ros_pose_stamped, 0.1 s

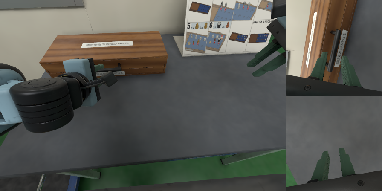R 461 -323 142, 18 8 -98, 98 -1 18, 22. L 529 111 87, 86 -17 -48, -49 0 -87, 30. Base. Head -4 53. Camera 231 -5 353, 60 -4 -80, -7 -100 0
right_pose: {position: {x: 0.4609, y: -0.3229, z: 0.1422}, orientation: {x: 0.703, y: 0.704, z: 0.094, w: 0.035}}
right_gripper: {position: 0.0219}
left_pose: {position: {x: 0.5289, y: 0.1107, z: 0.0869}, orientation: {x: -0.579, y: 0.637, z: -0.408, w: 0.304}}
left_gripper: {position: 0.0298}
base: {forward: 0.0000, left: 0.0000, turn_left: 0.000}
head: {pan: -0.069, tilt: 0.926}

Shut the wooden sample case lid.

right_pose: {position: {x: 0.4610, y: -0.3228, z: 0.1421}, orientation: {x: 0.703, y: 0.704, z: 0.094, w: 0.035}}
left_pose: {position: {x: 0.5197, y: 0.1163, z: 0.0945}, orientation: {x: -0.585, y: 0.653, z: -0.385, w: 0.290}}
base: {forward: -0.0001, left: 0.0000, turn_left: 0.000}
